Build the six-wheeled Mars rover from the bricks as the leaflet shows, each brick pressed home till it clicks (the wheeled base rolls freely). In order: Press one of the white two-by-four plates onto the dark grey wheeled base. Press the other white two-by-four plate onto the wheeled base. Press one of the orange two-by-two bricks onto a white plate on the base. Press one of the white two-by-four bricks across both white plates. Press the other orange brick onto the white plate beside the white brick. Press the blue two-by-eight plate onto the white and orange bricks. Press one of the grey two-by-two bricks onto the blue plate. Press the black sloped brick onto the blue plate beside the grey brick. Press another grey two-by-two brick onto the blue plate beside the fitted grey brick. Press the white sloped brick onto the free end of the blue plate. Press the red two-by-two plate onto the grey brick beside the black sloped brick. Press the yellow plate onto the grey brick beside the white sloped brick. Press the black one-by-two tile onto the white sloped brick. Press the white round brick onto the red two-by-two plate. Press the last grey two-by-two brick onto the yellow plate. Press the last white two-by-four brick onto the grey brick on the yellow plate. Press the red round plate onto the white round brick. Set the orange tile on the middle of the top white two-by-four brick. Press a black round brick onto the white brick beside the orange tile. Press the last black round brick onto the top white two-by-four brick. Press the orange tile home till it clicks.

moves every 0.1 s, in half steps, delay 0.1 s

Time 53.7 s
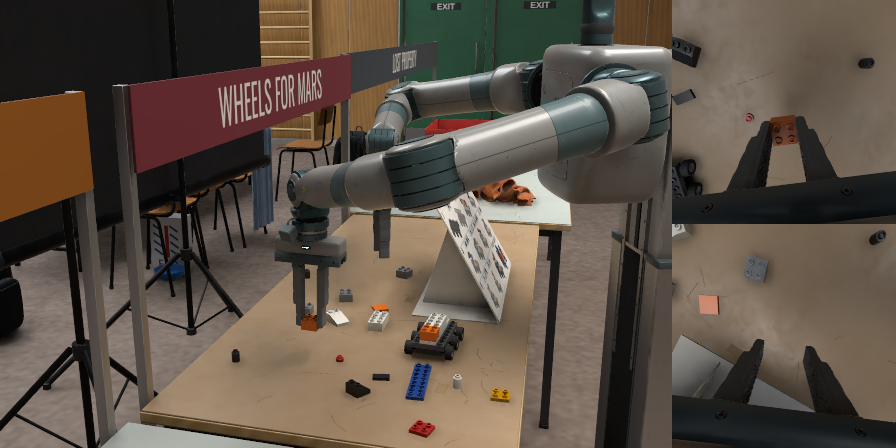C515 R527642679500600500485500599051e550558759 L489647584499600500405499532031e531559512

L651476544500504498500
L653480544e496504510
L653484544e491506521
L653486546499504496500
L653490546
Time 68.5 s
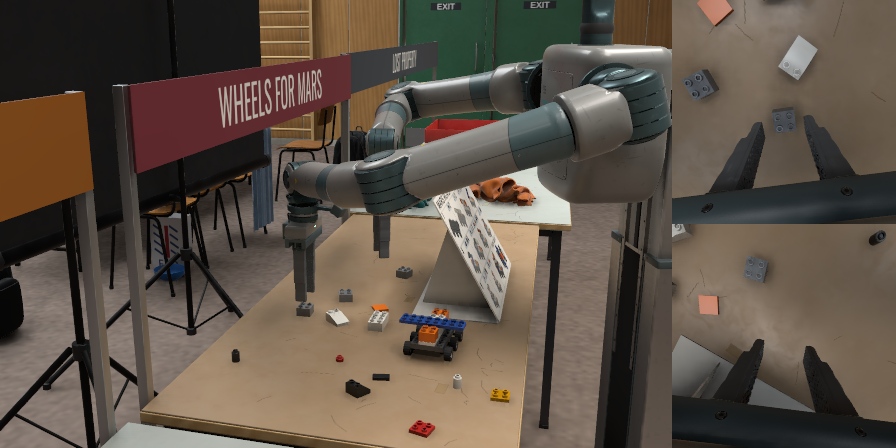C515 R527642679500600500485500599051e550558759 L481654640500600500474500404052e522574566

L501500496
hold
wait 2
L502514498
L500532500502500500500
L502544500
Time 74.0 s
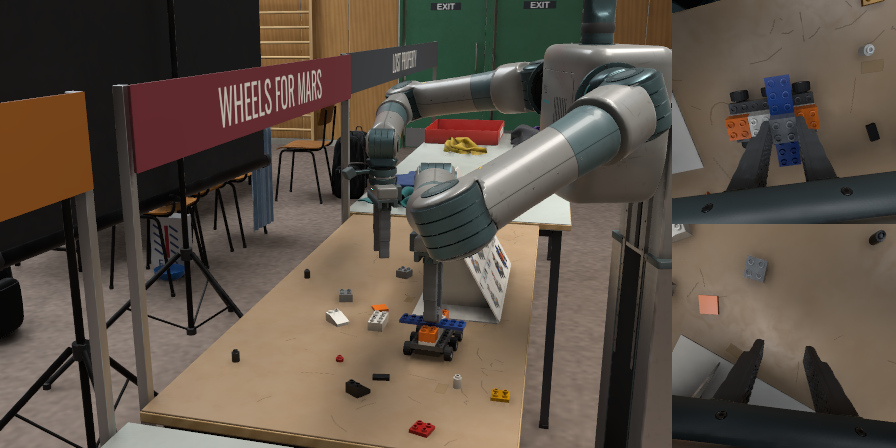C515 R527642679500600500485500599051e550558759 L545647588500600500464500407030e540575504

hold
hold
hold
hold
L503508496
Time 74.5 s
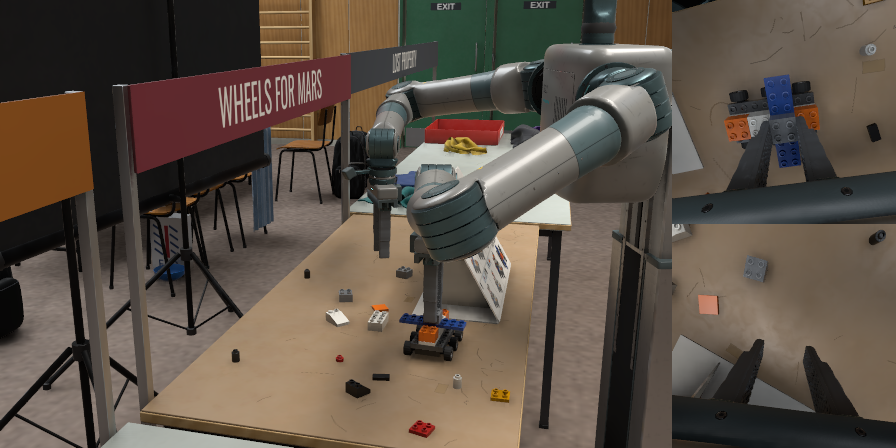C515 R527642679500600500485500599051e550558759 L545647588500600500464500407030e540576504

L503502496500500500511
L502500498
hold
hold
L502492500
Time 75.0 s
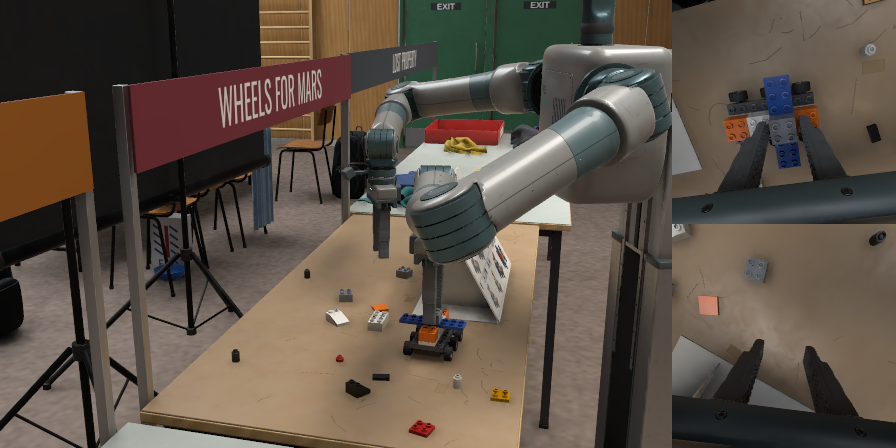C515 R526642679500600500485500599051e550558759 L545648588500600500464500407041e540576504

L500470498500498500500
L497442495500492500500
L481414477500478502500
L460402455500462500500
L438428428500448500500
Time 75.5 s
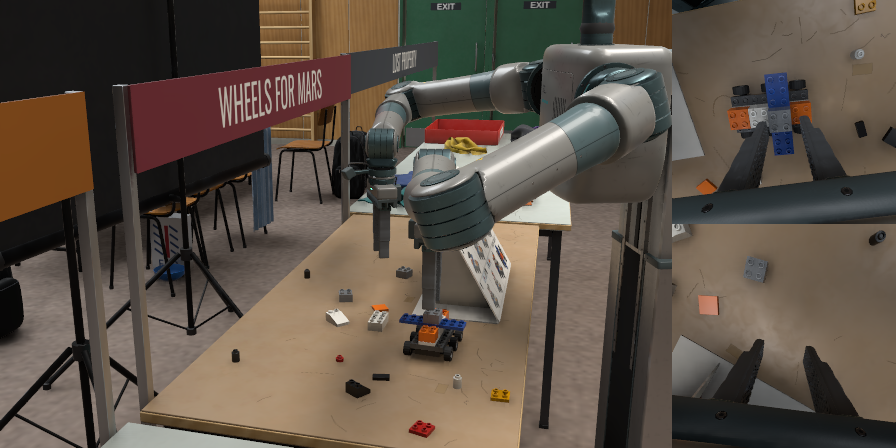C515 R526642679500600500485500599051e550558759 L543638586500600500471500404041e539571503

L421470411500438500510
L414512402500432500500
L412536401500430500500e561498431
L414552403500430500500
L416560404500430502500
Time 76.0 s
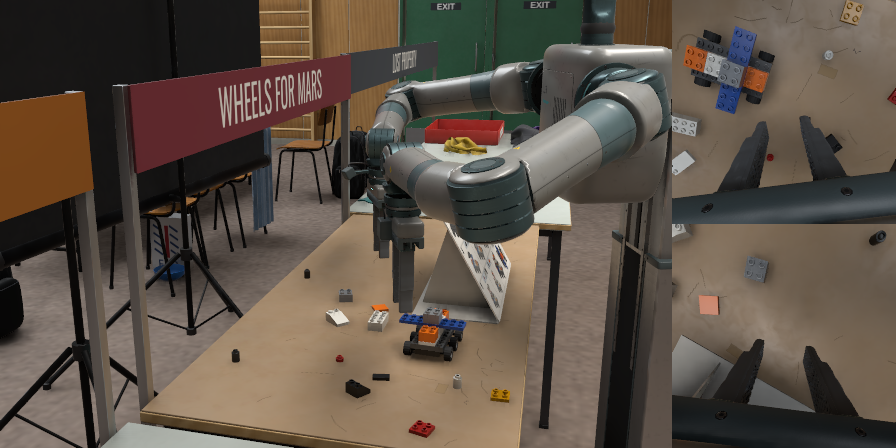C515 R527642678500600500485500599051e550558759 L527635568501600500517500401041e550564488

L416570404500432502500
L420576406500438502500
L430576420500450502500
L445568437500464502500
L467544462
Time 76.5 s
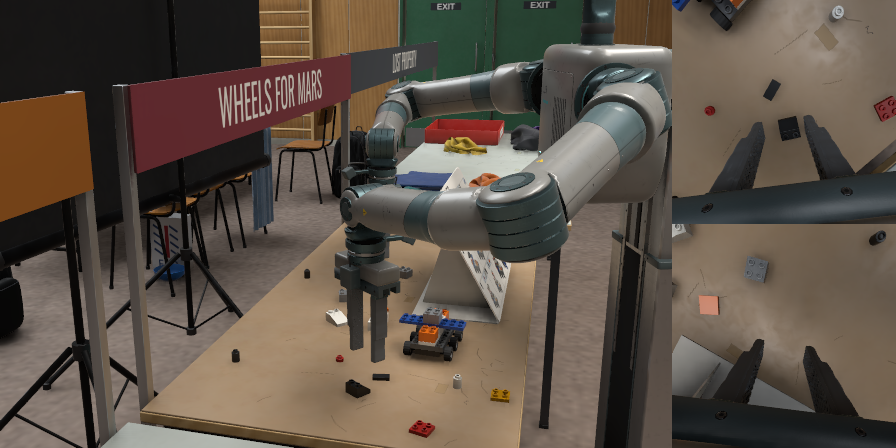C515 R527642678500600500485500599051e550558759 L510650549501600501558500418051e559568481

hold
L496506497
hold
hold
L502498500
hold
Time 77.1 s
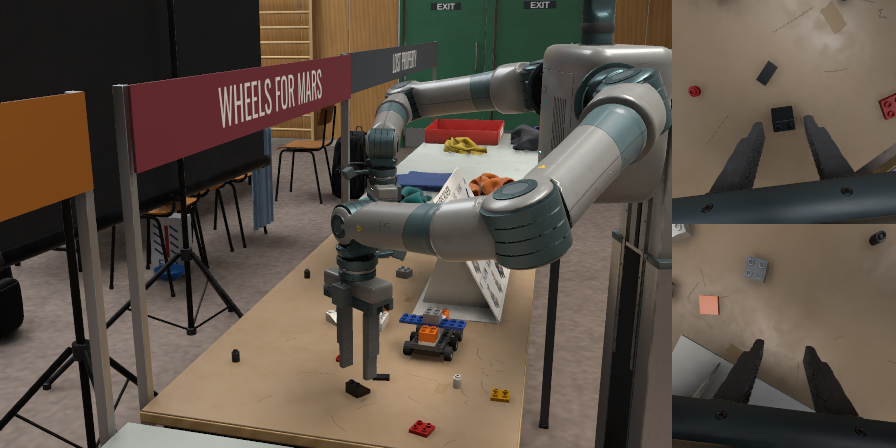C515 R527642678500600500485500599051e550558759 L507654545500600501562500422051e560571480

hold
L502496502
hold
hold
L502498502
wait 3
L502516500
L500534500
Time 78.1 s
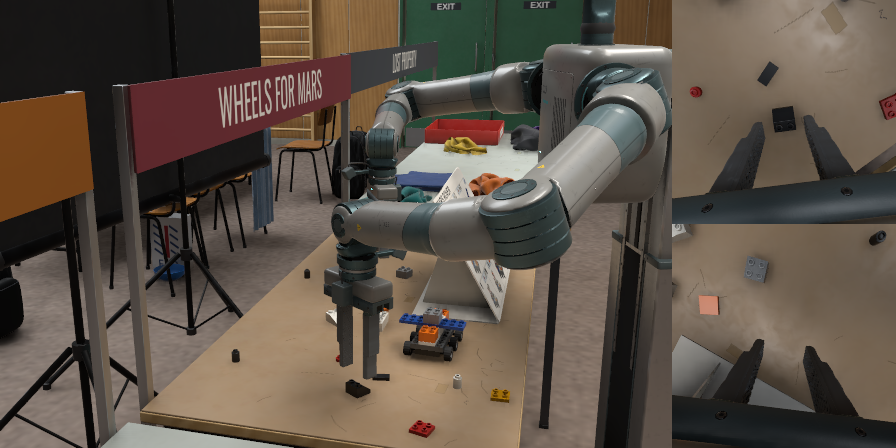C515 R527642678500600500485500599051e550558759 L507654546500600501562500422051e560570480

L500548500e494518511
L500550500
L502536500
hold
L502504500
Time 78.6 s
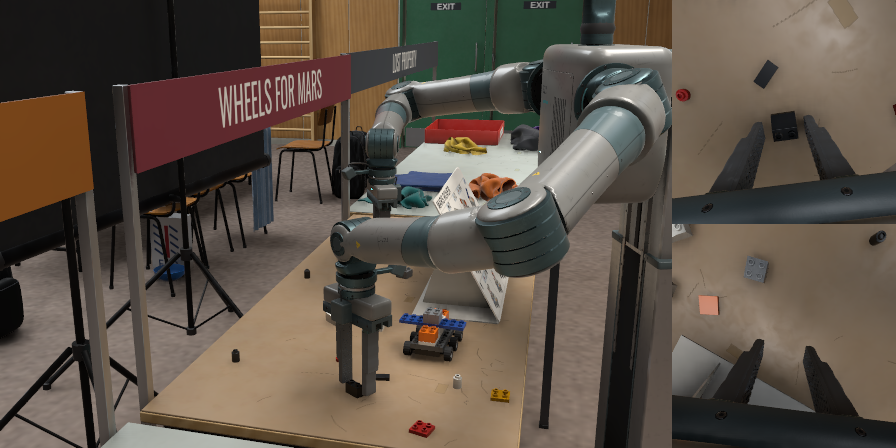C515 R526642678500600500485500599051e550558759 L507663546500600501562500422051e559574482

hold
hold
L502498500498500500460
L502498500498500500460
L500498500500500502460
L500498500500500502490
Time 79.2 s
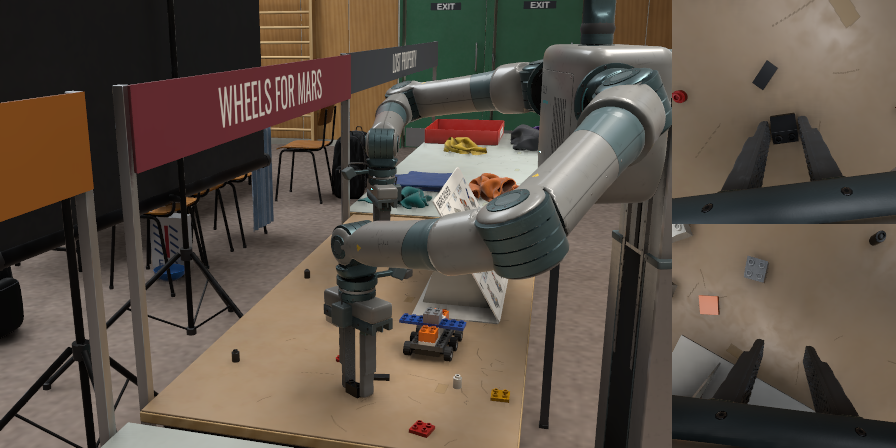C515 R527642679500600500485500599051e550558759 L507663546500600500562500422031e559574482

L504488501500504500490
L507468505500512500490
L516452515500528500500
L528446527500548500500
L537450532500566500500
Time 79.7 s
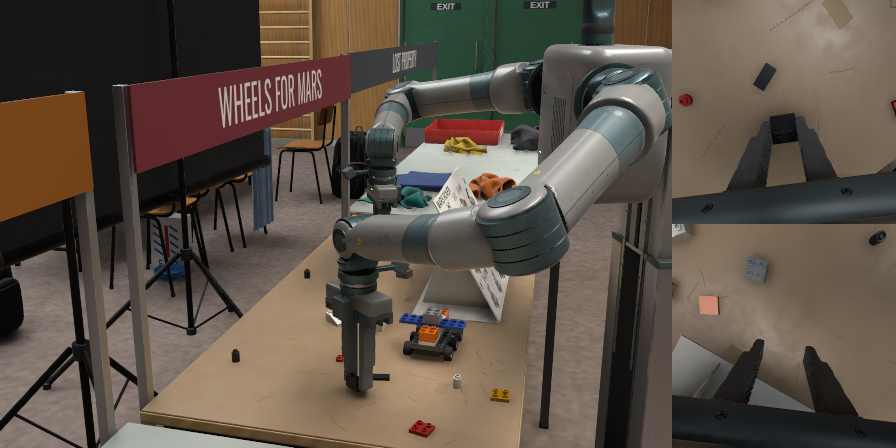C515 R526642678500600500485500599051e550558759 L507660547500600500557500418031e559572481

L541456537500576500500
L541464535500580498500e485478506
L539468534498580498500e483478507
L535470534500580500500e482480509
L535474532500580500500e482482511
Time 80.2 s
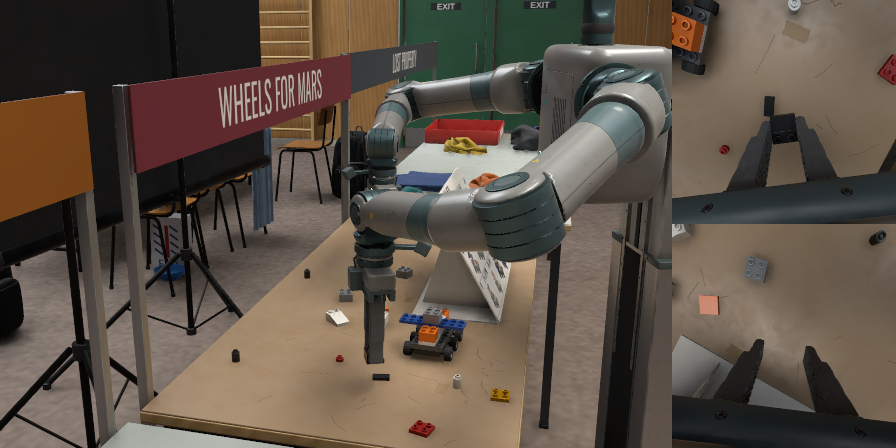C515 R527642679500600500485500599051e550558759 L515651554500600500508500400031e557568481

L534476532500580500500
L534476532500580500500
L534476532500580500500
L534478530500580498500
L534478530498580498500
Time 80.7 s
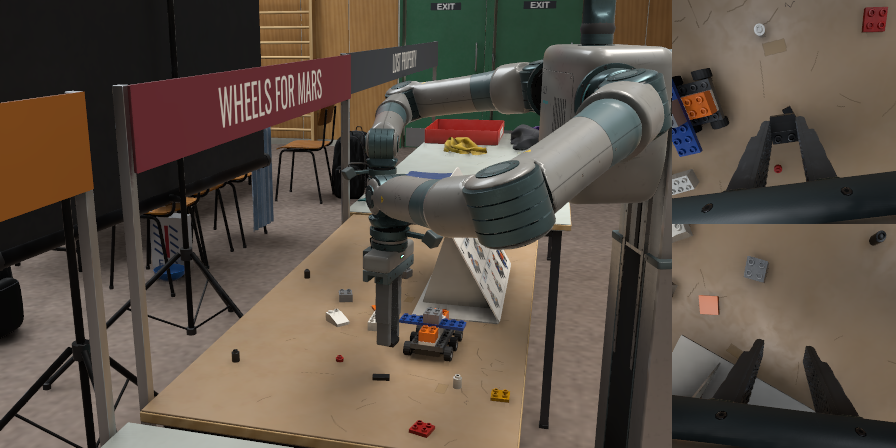C515 R527642679500600500485500599051e550558759 L522646561499600500451500413031e554564483

L534478530498580500500
L535478532500580500500
L535478532500580500500e477482519
L537478532500580498500e475478520
L539478534500580498500
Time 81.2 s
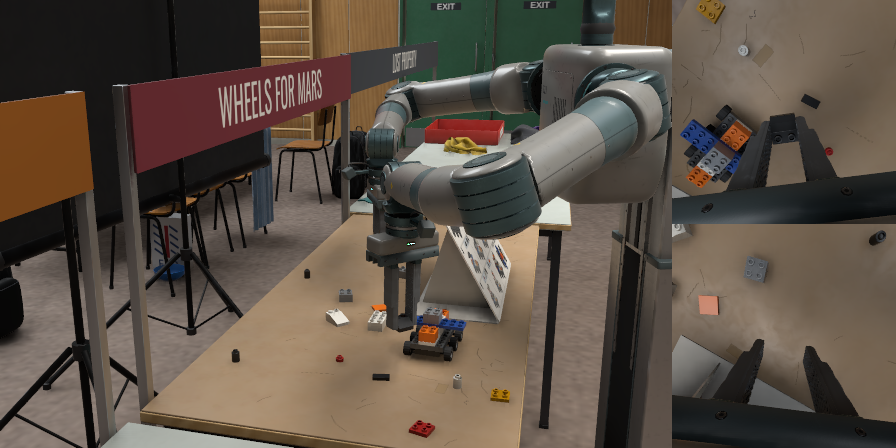C515 R527642679500600500485500599051e550558759 L529641567499600500411499455031e550562486

L539476538500580500500
L544476541500578500500
L546478544500576500500
L549484546500570500500
L542498539500556498500
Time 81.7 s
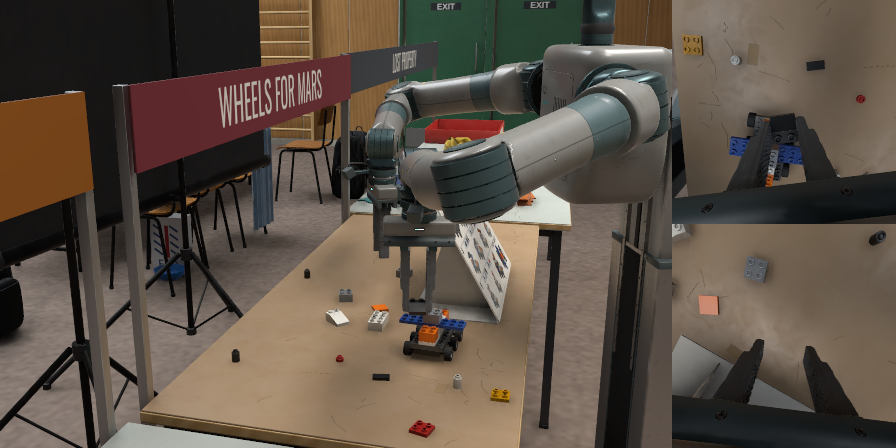C515 R527642679500600500485500599051e550558759 L537637575500600500401500512031e544558492

L529514525
L515522510
hold
hold
L502500498502500502500
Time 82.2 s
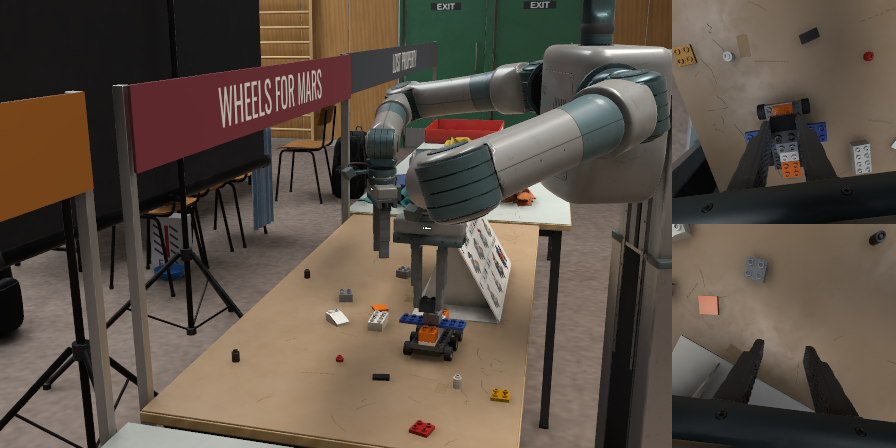C515 R526642679500600500485500599051e550558759 L542639580501600500407501535031e541560497

hold
hold
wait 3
L500500500
hold
hold
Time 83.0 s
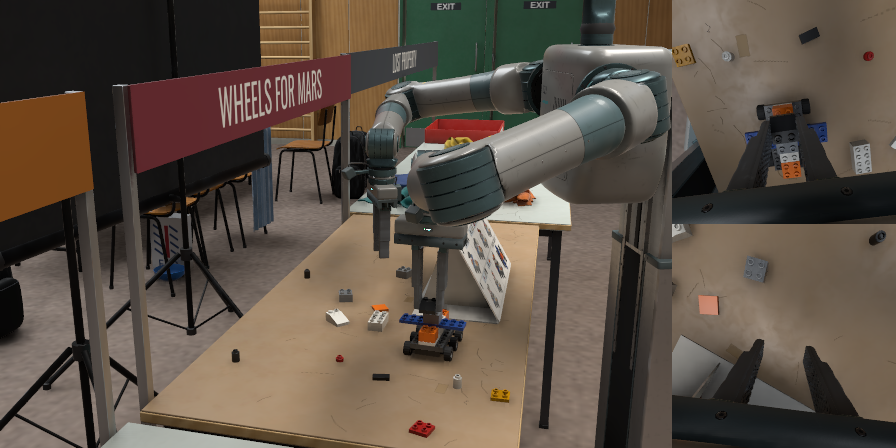C515 R527642679500600500485500599051e550558759 L542639580500600500407500535031e541561496

hold
L501510496
L503524496500502500500
L504544503
L507554509
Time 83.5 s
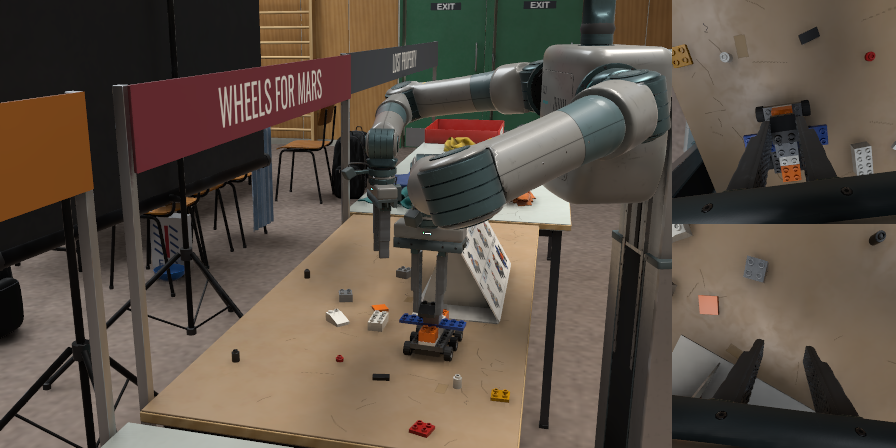C515 R527642679500600500485500599051e550558759 L542642580500600500407500536031e542562496

L506546511
L505530507
L506510501
L509504497
hold
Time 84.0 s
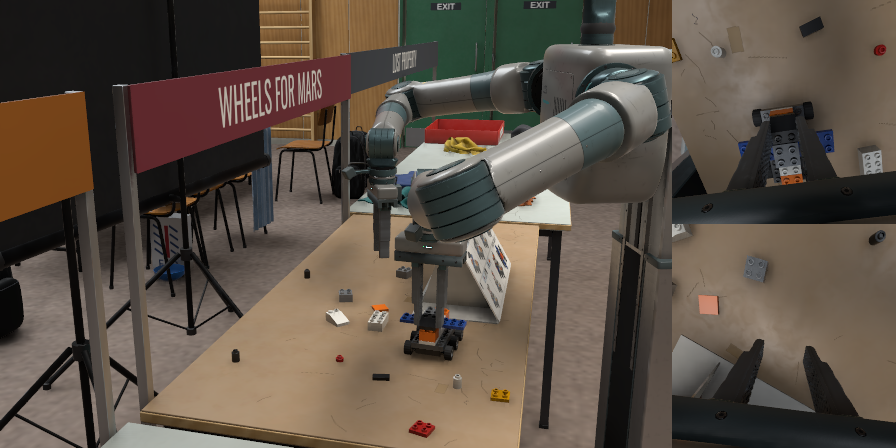C515 R527642679500600500485500599051e550558759 L543648582500600500407500536031e541567498

hold
L502508498
L502516500
L500520500
L500520498
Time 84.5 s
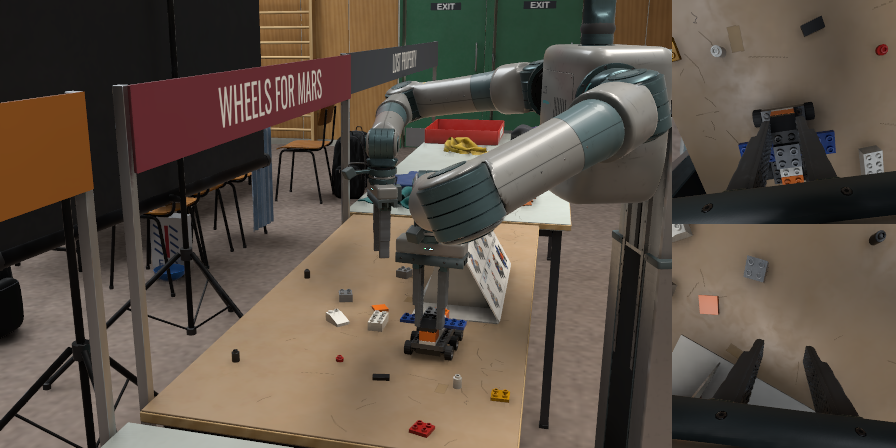C515 R527642679500600500485500599051e550558759 L543649582500600500407499536031e542567498

L500518498
hold
hold
L500508498
L500502498500500500511
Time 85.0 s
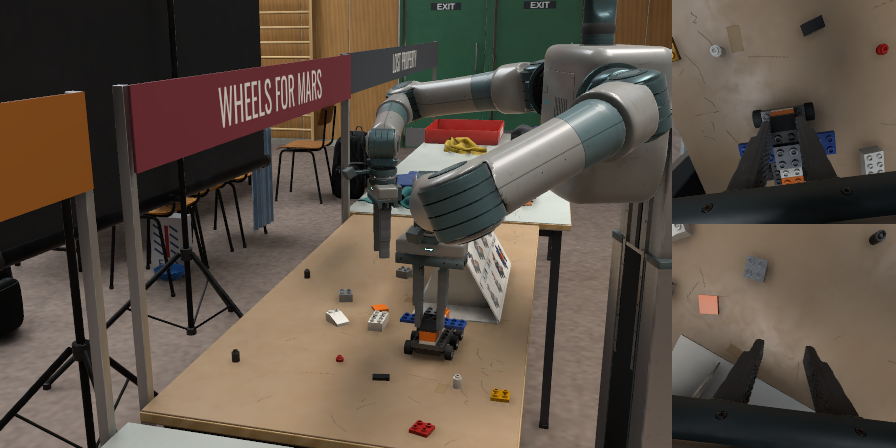C515 R527642679500600500485500599051e550558759 L543649582500600500407500536031e542568498

L500500498
hold
hold
R506498503500498500500 L504490499e498488500
R514502514500490500500 L504472499
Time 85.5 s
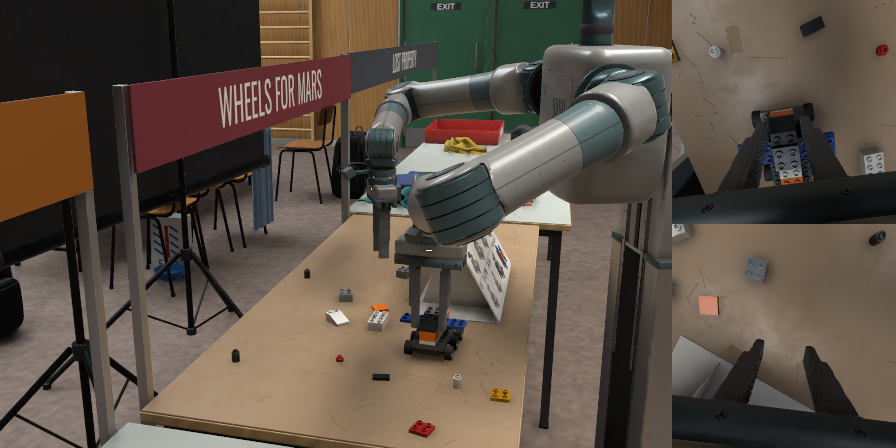C515 R526642679500600500485500599051e550558759 L543649582500600500407500536042e542568498

R526508530500480500500 L498448498
R539510549500462500500 L484424487
R549510562500446500500 L468416473
R554510567500436500500 L439444450
R552512567502430500500 L412484429
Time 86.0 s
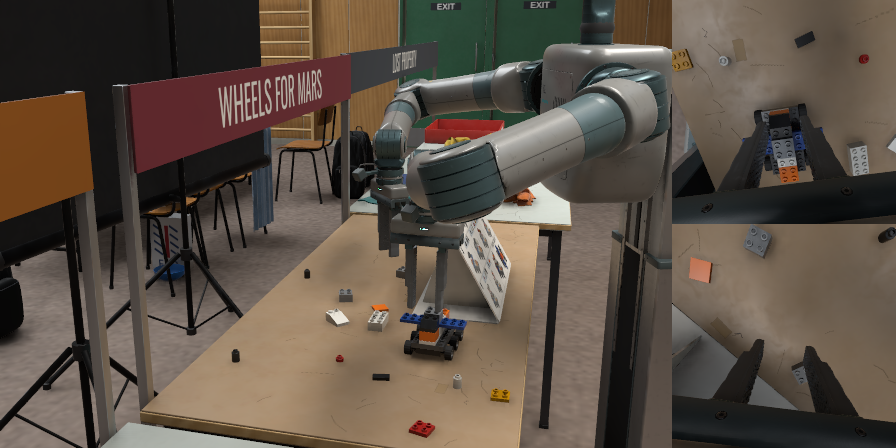C515 R533644687500600500462500593051e557557765 L539637579499600500407499537042e541560496

R551522565502430500500 L394518417
R547532560500432500500 L390534412500498500510
R539544549500442498500 L405534420
R527548533500456500500 L425526438
R516538517502474500500 L454514460
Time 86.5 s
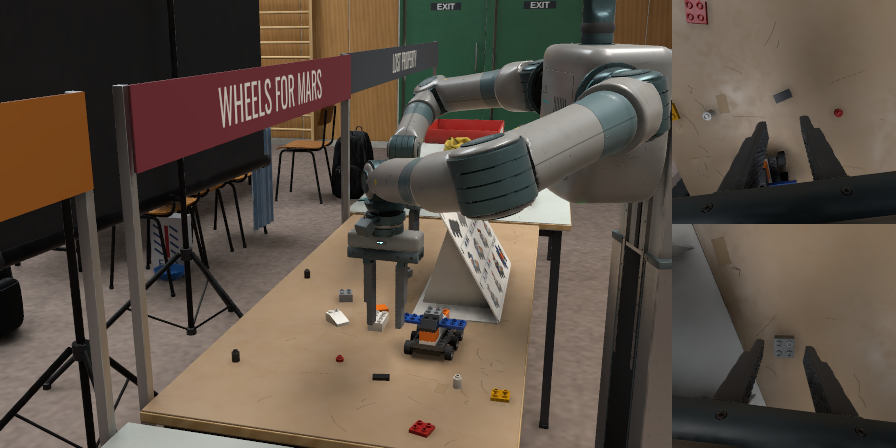C515 R542650700500600500424500565051e572556774 L519641562501600500407500536042e550556486

R509520507e498502500
R504506503500496500500 Le498496502
hold
hold
hold
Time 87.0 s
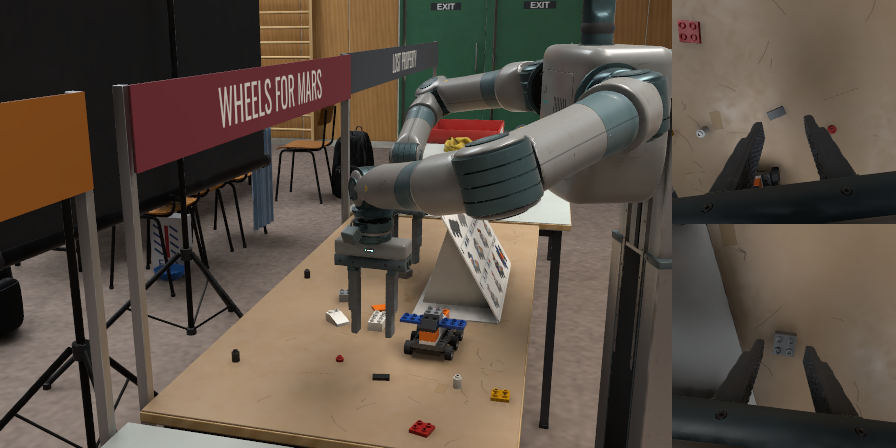C515 R543654701500600500419500558051e573557775 L514642559500600500407500536052e551556484

hold
hold
R502516498
R502532498
R502546500
R500546500
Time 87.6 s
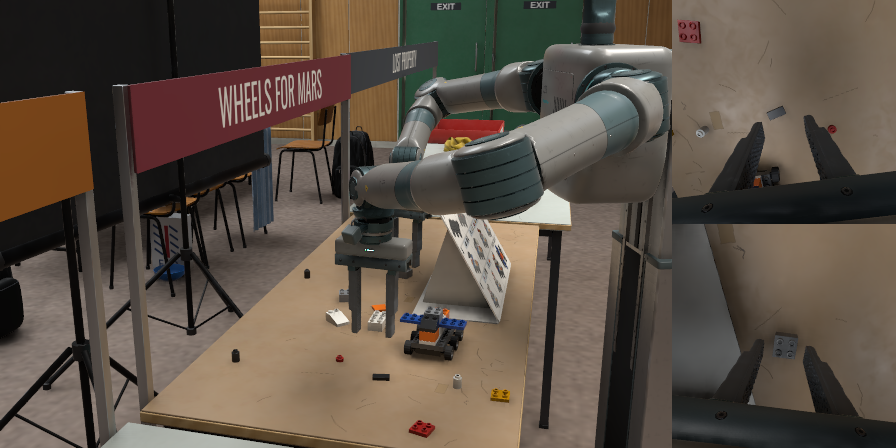C515 R543658701500600500419500559051e573558775 L514642559500600500407500536052e551555484

R502532500
R502516500
hold
hold
hold
